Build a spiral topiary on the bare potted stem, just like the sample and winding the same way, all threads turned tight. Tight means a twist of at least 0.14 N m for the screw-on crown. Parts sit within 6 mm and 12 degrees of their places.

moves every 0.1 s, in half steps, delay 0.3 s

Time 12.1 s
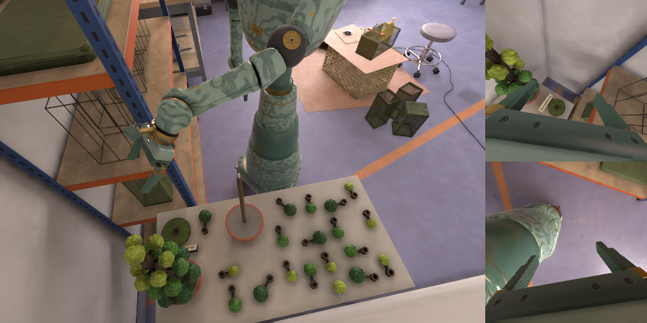C556 R485750535500600500436500577110e492624547 L424640335437568463449500586110e524586384

R498540501e494540502 L500540500e502542499
R500538500e495540504 L501540502e503544497
R502540499e493540498 L501540502e502542499
R503540500e494540500 L500538500e500540497
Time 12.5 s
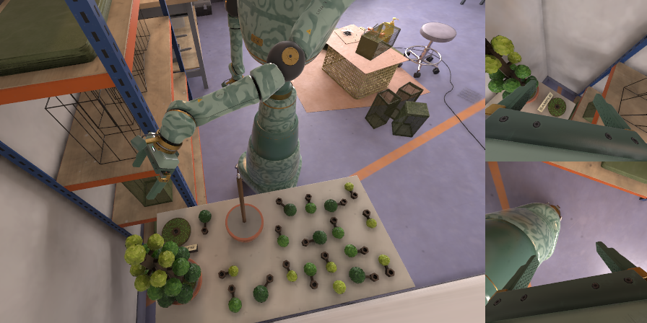C556 R485759535500600500436500577110e490633547 L424649335437568463449500586110e524595383

R500542500e494542500 L500540500e500542497
R500542500e494542500 L500542500e502544496
R500540500e494542500 L500542500e502544496
R500540500e494540500 L500540500e502544496
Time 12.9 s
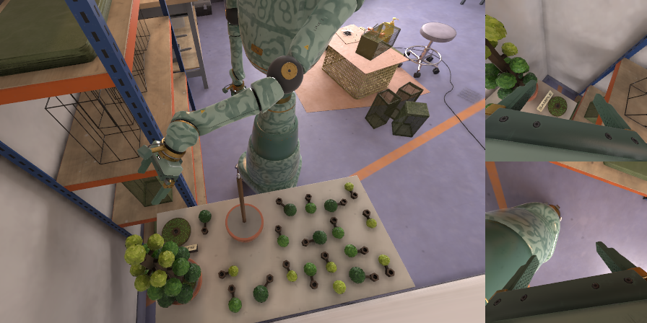C556 R486768535500600500436500577110e489642547 L425658335437568463449500586110e525605383

R498538501e493540501 L501538502e503544495
R498540501e493540498 L501540502e503544495
R500540500e494540500 L500540500e503544495
R502540499e494540502 L502540499e502544493
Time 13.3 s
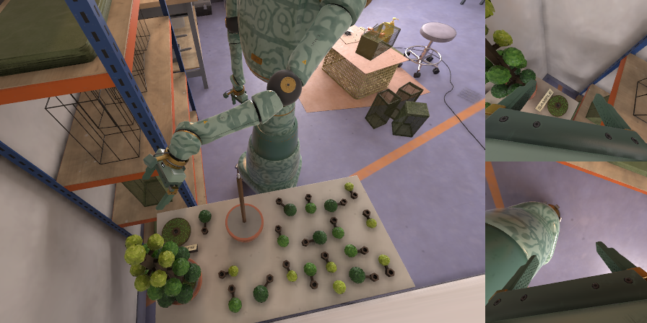C556 R486777535500600500436500577110e488651547 L425667335437568463449500586110e525614382

R500540500e491540502 L502538499e504544492
R500536500e490538506 L500536500e505544491
R500528500e487534519 L498528501e507542489
R500520500e487524516 L500518500e505532491
